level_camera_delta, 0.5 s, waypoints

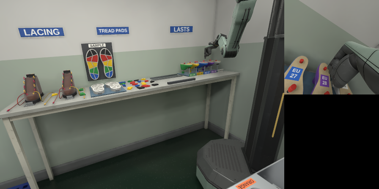R 706 134 1630, -13 96 25, -11 -27 96, 0, tips 27 53 96, 23 58 149, 8 52 90, -13 49 80. Base. Camera 1111, -2 31 95, 100 7 0

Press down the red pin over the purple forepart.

R528494437500487500500t500501500i500500500m500500500r500500500 B500500500
